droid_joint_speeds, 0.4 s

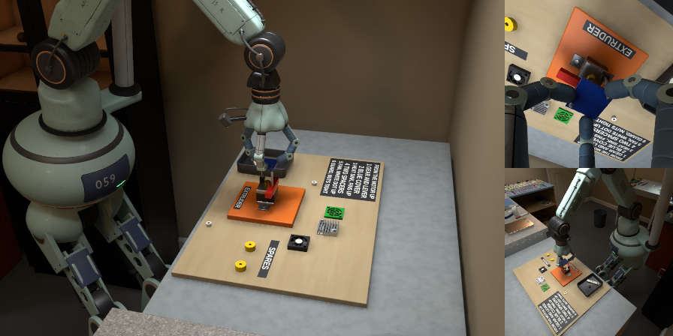R joints -18 25 103 -9 42 -88, 458 138 124, 4 -5 -100, -38 92 -6, 40, tips 0 -25 133, 26 12 133, -27 12 133. Torso joints 251. Base. Camera 1110 -698 717, -56 67 -49, 78 63 -3

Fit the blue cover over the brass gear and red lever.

[0.00, 0.05, 0.01, -0.01, -0.06, 0.01, 0.82, 0.000, -0.003, 0.002, 0.000, 0.000, 0.000, 0.000, 0.000, 0.000, 0.000, 0.000, 0.000, 0.000]
